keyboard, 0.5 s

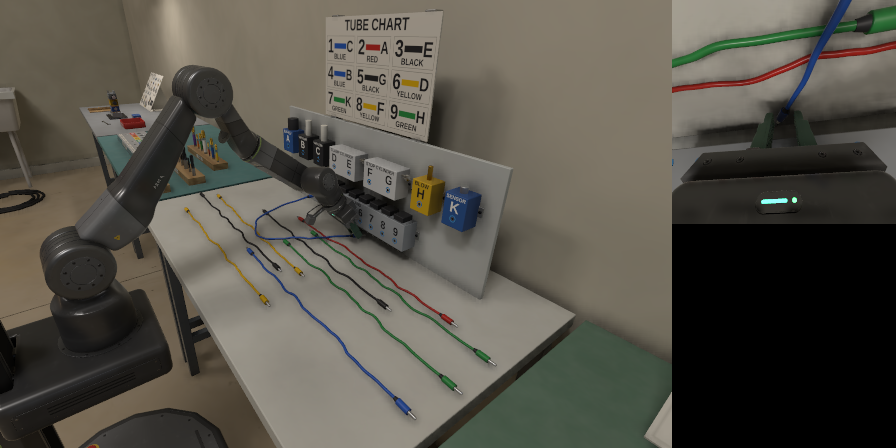R 65 539 1020, 47 84 28, -51 0 86, 28. Base. Camera 1422, 1 45 89, 100 -1 0

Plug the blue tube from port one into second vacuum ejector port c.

> d4 f4 w2 x28
